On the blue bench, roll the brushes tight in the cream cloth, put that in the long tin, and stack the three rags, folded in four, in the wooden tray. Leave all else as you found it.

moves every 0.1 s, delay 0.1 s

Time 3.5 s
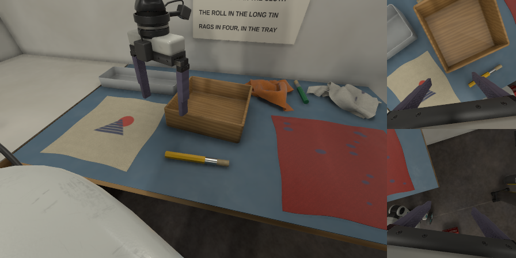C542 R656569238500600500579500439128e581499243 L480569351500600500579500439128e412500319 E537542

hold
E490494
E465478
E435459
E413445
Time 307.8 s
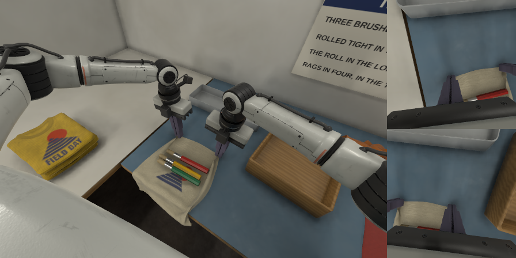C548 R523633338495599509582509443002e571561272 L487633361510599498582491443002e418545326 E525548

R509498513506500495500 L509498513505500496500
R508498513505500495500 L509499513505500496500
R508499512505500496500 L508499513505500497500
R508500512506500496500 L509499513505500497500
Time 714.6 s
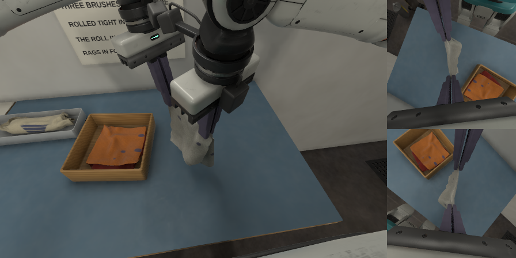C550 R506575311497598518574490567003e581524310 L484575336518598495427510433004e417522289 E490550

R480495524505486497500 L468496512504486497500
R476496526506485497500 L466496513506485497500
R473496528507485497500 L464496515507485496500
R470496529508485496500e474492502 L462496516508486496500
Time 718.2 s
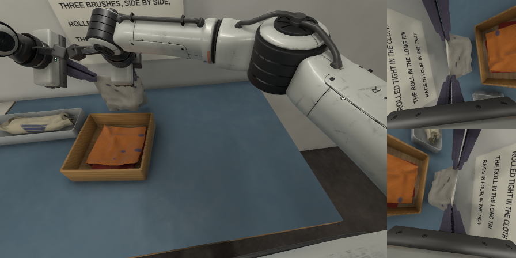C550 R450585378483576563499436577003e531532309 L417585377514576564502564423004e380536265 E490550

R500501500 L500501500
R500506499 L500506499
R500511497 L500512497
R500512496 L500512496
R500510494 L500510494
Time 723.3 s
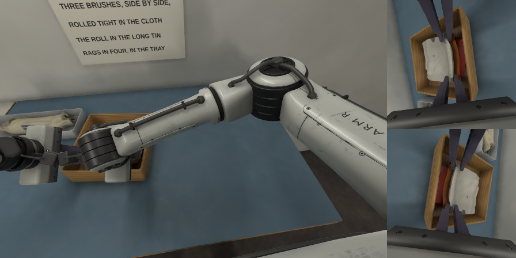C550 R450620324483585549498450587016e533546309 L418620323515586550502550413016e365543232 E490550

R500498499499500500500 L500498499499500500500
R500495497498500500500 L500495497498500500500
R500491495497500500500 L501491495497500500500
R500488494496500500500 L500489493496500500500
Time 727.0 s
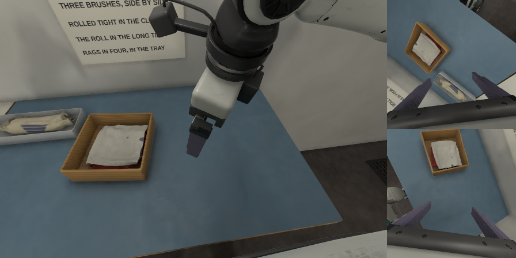C550 R508571311490596527543480588127e585525309 L381571302506593537437533429128e363535209 E490550

R512497497e510490493 L494496496
R502500500e501499499
Re498499500
hold
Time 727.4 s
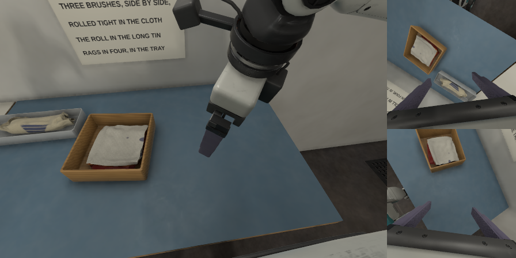C550 R513570310491596526547481586127e592521305 L379569301506592538432532434128e363535206 E490550

hold
hold
hold
hold
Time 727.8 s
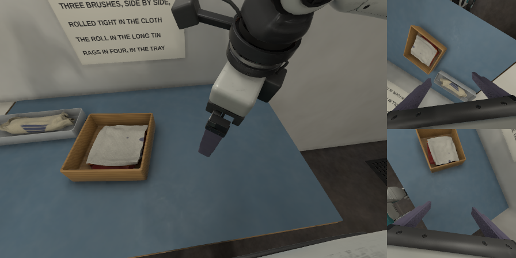C550 R513569310491596526547481586127e591520305 L379569301506592538432531434128e363535206 E490550

hold
hold
hold
hold
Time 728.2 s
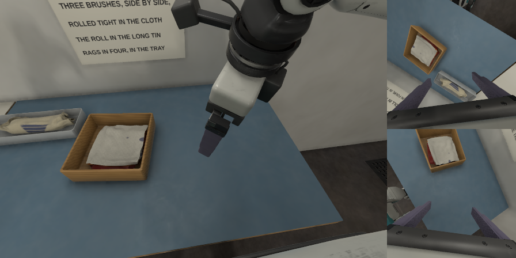C550 R513569311491596526547481586127e591520305 L379569301506592538432531434128e363535206 E490550

done
